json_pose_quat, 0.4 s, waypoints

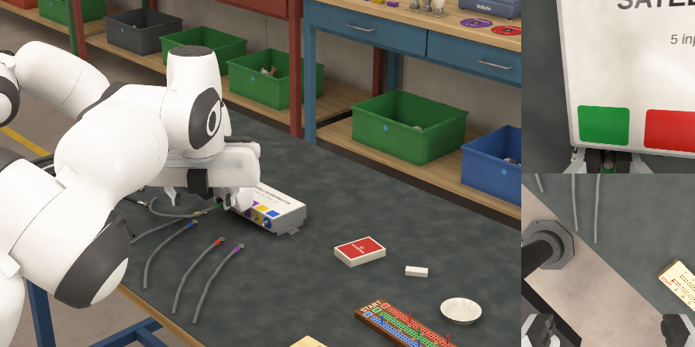R 585 -97 270, 6 10 -99, 84 -54 -1, 80. L 795 278 38, 17 18 -97, 20 -97 -15, 11. Camera 48 -1336 968, 42 80 -44, 88 -48 -3
{"right": {"position": [0.585, -0.097, 0.270], "rotation": [0.031, -0.876, -0.479, -0.049], "gripper": 0.080}, "left": {"position": [0.795, 0.278, 0.038], "rotation": [0.085, -0.988, -0.091, -0.095], "gripper": 0.011}}

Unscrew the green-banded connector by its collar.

{"right": {"position": [0.585, -0.098, 0.269], "rotation": [0.031, -0.877, -0.478, -0.048]}, "left": {"position": [0.794, 0.280, 0.037], "rotation": [-0.197, -0.965, -0.121, -0.122], "gripper": 0.021}}
